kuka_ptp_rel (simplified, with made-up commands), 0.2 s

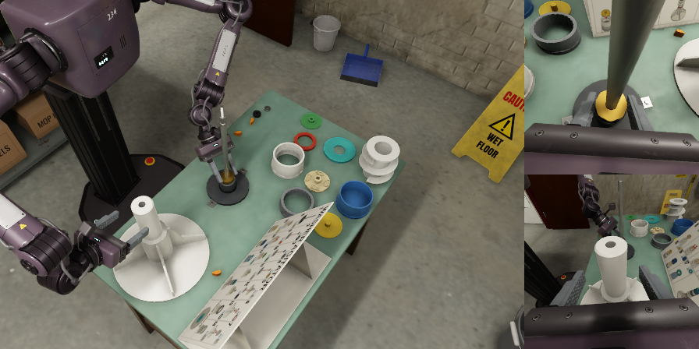R joints 118 75 -138 79 -61 75 -169, 442 -361 977, 0 91 -42, 100 0 0, 81. L joints 66 35 -110 107 -8 -48 96, 489 1 773, 63 -32 -70, -45 -89 0, 45. Torso joints 700. Base. Camera 953 -664 1915, -26 52 -82, 88 48 2

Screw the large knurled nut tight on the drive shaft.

R: PTP_REL {A1 -0.09, A2 -0.15, A3 -0.07, A4 -0.21, A5 0.06, A6 0.19, A7 -0.06}
L: PTP_REL {A1 5.19, A2 3.13, A3 -3.75, A4 -2.18, A5 -0.25, A6 19.59, A7 -10.76}
L: GRIP(42.1)
